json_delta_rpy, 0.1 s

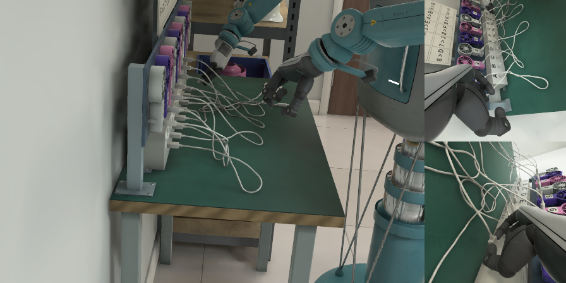R 455 -475 45, 49 -21 -85, 39 92 0, 5, tips 19 33 107, 18 60 108, 7 45 63. L 498 191 200, 48 12 -87, -22 97 1, 18, tips 17 -24 106, 17 -70 108, 7 -44 75. Base. Camera 940 1234 605, -27 -88 -39, -96 27 6

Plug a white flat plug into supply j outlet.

{"right": {"position": {"x": 9.5, "y": -0.8, "z": -1.6}, "rotation": {"roll": 0.3, "pitch": 0.1, "yaw": 1.2}, "grip": 0.00}}
